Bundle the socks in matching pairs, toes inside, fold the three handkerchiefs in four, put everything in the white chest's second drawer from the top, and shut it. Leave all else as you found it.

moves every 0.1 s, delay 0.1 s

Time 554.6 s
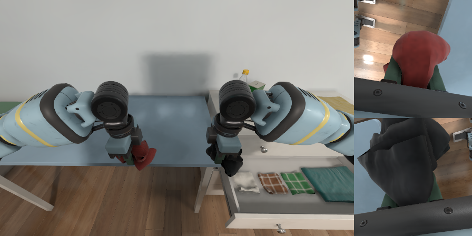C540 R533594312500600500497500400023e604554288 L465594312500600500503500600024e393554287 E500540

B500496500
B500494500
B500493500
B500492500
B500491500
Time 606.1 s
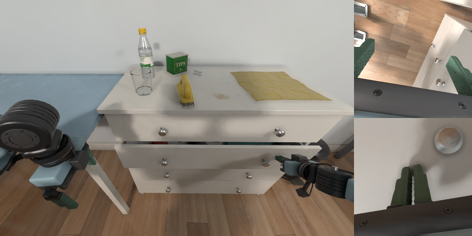C540 R620635339501562578400501501005e641559235 L436594293500600500493500600107e369553257 E500540

R500500505
R500500504
R501500504
R501500505
R501500505
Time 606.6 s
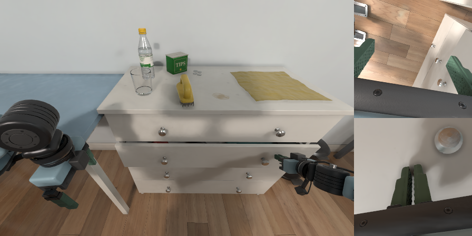C540 R620635340501562578400501501005e640559237 L436594293500600500493500600107e369553257 E500540

R500500505
R500500504
R500500504
R500500504
R501500505
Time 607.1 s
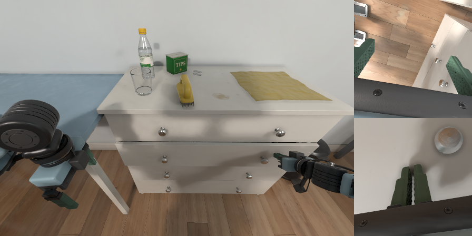C540 R620635342501562578400501501006e640560238 L436594293500600500493500600107e369553257 E500540

R501500504
R500499503
R499500503500500501500
R500500504
R500500503
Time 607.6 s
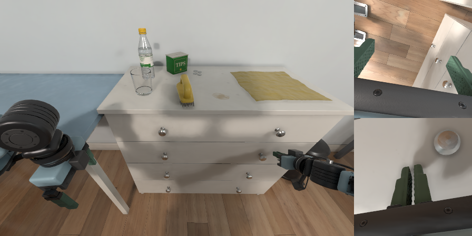C540 R620635344501562579400500501006e639560239 L436594293500600500493500600107e369553257 E500540

R500500503
R500500503
R500500503
R500500503
R500500503
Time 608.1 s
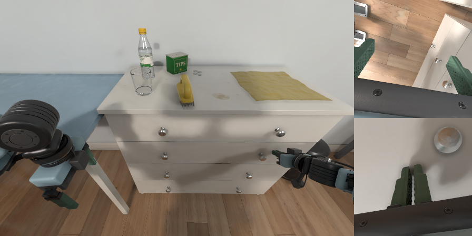C540 R620635346501562579400500501006e638560241 L436594293500600500493500600107e369553257 E500540

R501500504
R501500505
R501500506e498499505
R501500507501500500500e498499506
R500500501e500502499
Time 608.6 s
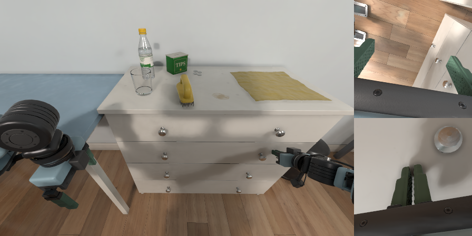C540 R620635347501562578400500501005e638560242 L436594293500600500493500600107e369553258 E500540

Re500504498
R500500501500500500500
hold
hold
hold
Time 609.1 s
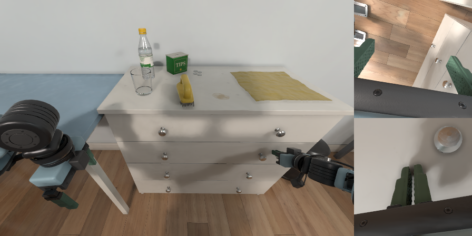C540 R620635347501562579400500501006e638560241 L436594293500600500493500600107e369553257 E500540

R500495491501500500511
R500491481501500500522
R500489475
R499488474500500500524
R497486468497500500500
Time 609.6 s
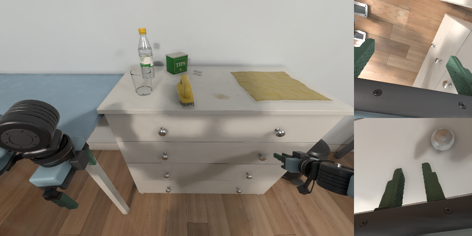C540 R620631339501561579400500501034e641558235 L436594293500600500493500600107e369553257 E500540

R494484463494500500527
R493482460493500500500
R492482459493500500527
R493481460493500500500
R493481460493500500527
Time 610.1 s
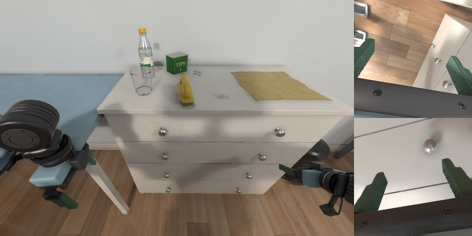C540 R616622318501569572400500502089e646548220 L436594293500600500493500600107e369553257 E500540

R493482459493499500500
R493484462493499501500
R495490477495500501500
R498496492498500500500
hold
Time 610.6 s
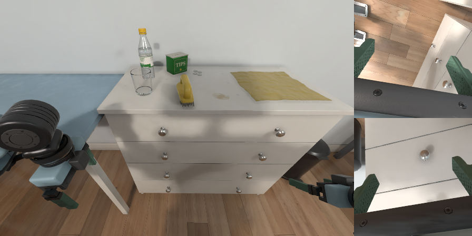C540 R613614301501576565400500501109e646539205 L436594293500600500493500600107e369553258 E500540

hold
hold
hold
hold
hold
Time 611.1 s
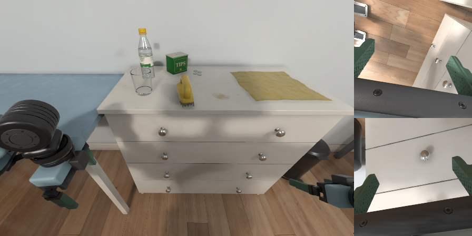C540 R613614301501576565400500501109e646539205 L436594293500600500493500600107e369553257 E500540

hold
hold
hold
hold
hold
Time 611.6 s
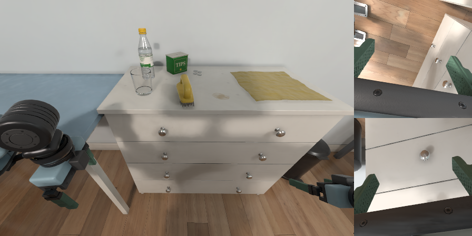C540 R613614301501576565400500501109e646539205 L436594293500600500493500600107e369553257 E500540

done
